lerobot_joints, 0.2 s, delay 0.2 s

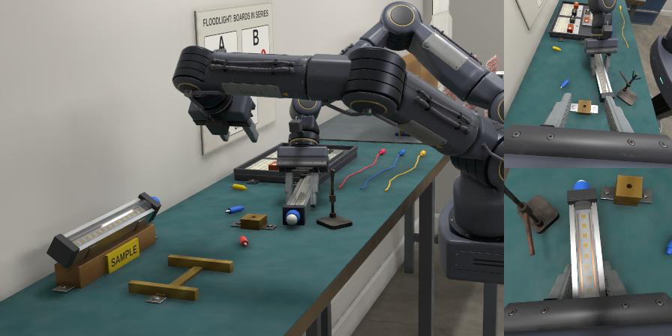R joints -7 54 22 88 -7 43 -76, 474 83 919, -11 52 -85, 98 21 0, 42. L joints 51 45 63 62 -9 92 -88, 523 291 1105, 0 -77 -64, -100 0 0, 50. Torso joints 523. Base. Camera -134 1755 1409, 39 -89 -23, -92 -39 -4
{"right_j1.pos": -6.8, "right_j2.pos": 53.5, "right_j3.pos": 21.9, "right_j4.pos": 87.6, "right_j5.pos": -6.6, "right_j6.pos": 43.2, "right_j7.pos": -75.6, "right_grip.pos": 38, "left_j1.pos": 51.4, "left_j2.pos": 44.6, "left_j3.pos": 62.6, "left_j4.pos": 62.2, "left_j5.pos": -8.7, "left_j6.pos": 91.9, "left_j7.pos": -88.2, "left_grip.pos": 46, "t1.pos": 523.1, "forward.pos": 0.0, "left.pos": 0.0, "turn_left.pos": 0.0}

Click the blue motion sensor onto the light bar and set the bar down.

{"right_j1.pos": -6.9, "right_j2.pos": 53.6, "right_j3.pos": 21.9, "right_j4.pos": 87.3, "right_j5.pos": -6.6, "right_j6.pos": 43.6, "right_j7.pos": -75.5, "right_grip.pos": 59, "left_j1.pos": 51.4, "left_j2.pos": 44.6, "left_j3.pos": 62.6, "left_j4.pos": 62.3, "left_j5.pos": -8.7, "left_j6.pos": 91.9, "left_j7.pos": -88.2, "left_grip.pos": 46, "t1.pos": 523.0, "forward.pos": -0.1, "left.pos": 0.1, "turn_left.pos": 0.0}
